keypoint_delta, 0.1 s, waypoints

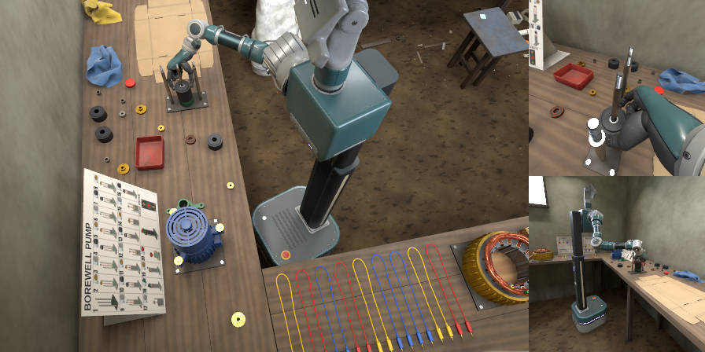R -294 1132 932, 10 86 -49, -98 0 -21, 36, tips 15 10 124, 15 78 125, 6 45 63, -10 42 56, -22 42 51. Base. Camera 2036, 2 90 43, 100 -3 0

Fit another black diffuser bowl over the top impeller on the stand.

R501504500488500497516500503t499500500i500499500m500500500r500500500l501500501 B500500500
